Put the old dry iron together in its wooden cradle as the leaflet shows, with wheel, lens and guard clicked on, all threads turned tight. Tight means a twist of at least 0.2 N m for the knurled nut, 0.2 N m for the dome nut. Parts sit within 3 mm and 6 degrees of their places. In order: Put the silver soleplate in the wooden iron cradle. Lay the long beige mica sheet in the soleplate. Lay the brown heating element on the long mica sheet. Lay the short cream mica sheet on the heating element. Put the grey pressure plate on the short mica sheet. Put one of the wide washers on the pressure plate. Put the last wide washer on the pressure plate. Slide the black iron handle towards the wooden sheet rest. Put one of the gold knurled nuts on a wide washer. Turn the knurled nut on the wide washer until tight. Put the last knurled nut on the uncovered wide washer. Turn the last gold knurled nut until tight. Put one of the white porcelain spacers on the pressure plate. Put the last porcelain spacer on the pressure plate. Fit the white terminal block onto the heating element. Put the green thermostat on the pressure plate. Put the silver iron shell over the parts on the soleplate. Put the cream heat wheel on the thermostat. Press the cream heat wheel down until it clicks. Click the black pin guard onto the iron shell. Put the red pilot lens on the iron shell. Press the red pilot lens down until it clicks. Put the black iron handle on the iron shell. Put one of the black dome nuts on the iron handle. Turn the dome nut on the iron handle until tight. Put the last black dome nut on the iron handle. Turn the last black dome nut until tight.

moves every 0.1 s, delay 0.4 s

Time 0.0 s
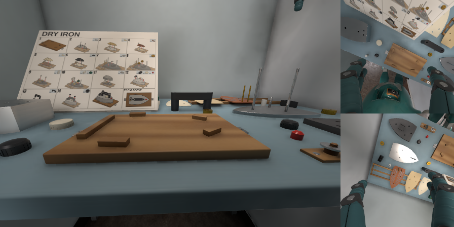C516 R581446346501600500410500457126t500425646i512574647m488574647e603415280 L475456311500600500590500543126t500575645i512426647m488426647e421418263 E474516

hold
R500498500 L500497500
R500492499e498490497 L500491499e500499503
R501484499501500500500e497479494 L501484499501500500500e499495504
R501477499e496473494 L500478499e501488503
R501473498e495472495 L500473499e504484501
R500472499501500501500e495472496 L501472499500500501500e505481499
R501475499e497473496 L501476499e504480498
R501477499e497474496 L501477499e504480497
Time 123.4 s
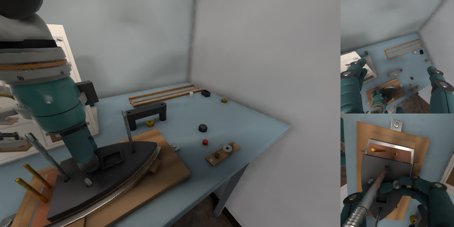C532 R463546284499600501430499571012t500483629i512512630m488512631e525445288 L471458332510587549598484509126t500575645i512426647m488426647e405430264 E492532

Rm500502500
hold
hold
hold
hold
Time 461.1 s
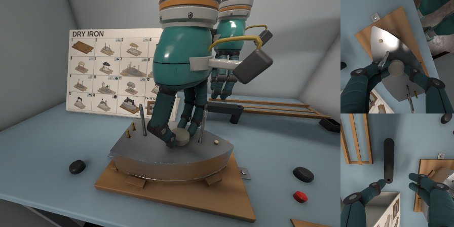C532 R533528325500600500487500401049t500467645i512532647m488533647e592442289 L505536287498600499436499423028t500522645i512478646m488477646e433458283 E492532

Lt500501500i500501500m500501500
Lt500502500i500498500m500498500
Lt500502500i500497500m500497500
Lt500503500i500496500m500496500
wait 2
Lt500502500i500499500
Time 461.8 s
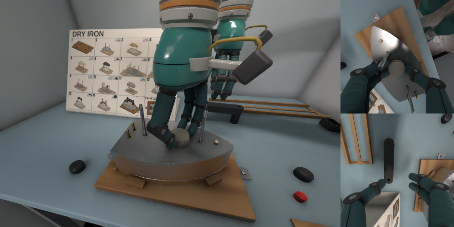C532 R533528325500600500487500401049t500467645i512532647m488533647e592442289 L505536287498600500436499423031t500525645i512476646m488476646e433458283 E492532

Li500499500m500499500
hold
L500497501
L500491501
L503489504
L509493510
L512498514
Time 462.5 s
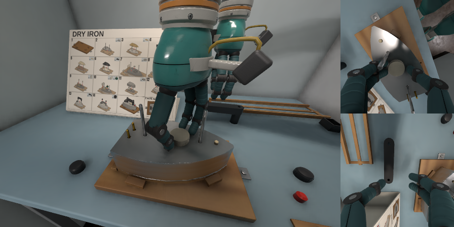C532 R533528325500600500487500401049t500467645i512532647m488533647e592442289 L505535288498600499436499423039t500529645i512473646m488472647e433457283 E492532

L511501513
L506501509
L502501503
hold
hold
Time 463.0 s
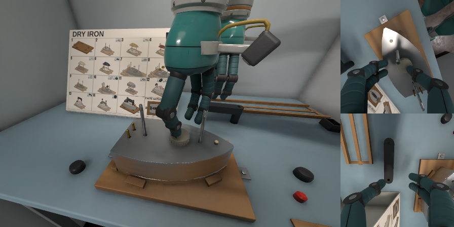C532 R533528325500600500487500401049t500467645i512532647m488533647e592442289 L509533293498600499436498423039t500529645i512473646m488472647e437457283 E492532

L500500500
L500502500
L500506500
L499507500
L499507500t500501501
hold
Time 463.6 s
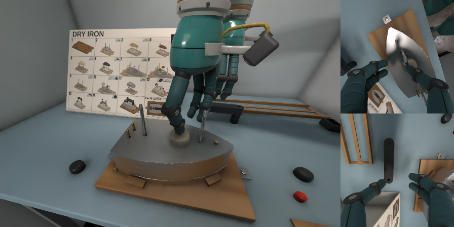C532 R533528325500600500487500401049t500467645i512532647m488533647e592442289 L510533293498600500436499423039t500529645i512473646m488472647e438457283 E492532

hold
Lt500502502
hold
L499509499
L499511499t500503502
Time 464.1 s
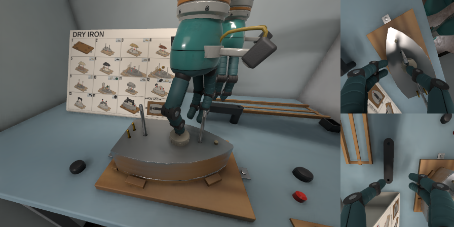C532 R533528325500600500487500401049t500467645i512532647m488533647e592443290 L509533294498600499436498423038t500528644i512473646m488472647e438458283 E492532

L499511499
hold
Lt500504502
hold
L499509500
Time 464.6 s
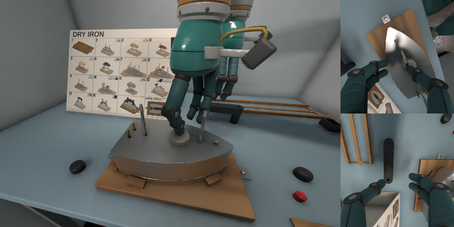C532 R533528325500600500487500401049t500467645i512532647m488533647e592443290 L509534293498600498436497423038t500528645i512473646m488472647e439458283 E492532

L500503500t500505503
L501497501
L501489501t500505502
L500483500e497486497
L500482500t500498498
L500486500t500497498
L500493500
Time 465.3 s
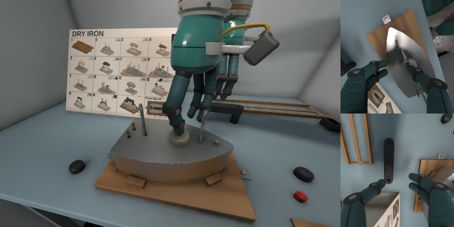C532 R533528325500600500487500401049t500467645i512532647m488533647e592442289 L510531294498600499436498423042t500532647i512473646m488472647e438457283 E492532

hold
hold
R501500501t500499500i500501500m500501500 L500499500
R504502504t500496500i500504500m500503500 L500494500
R510504509500499499500 L497488501
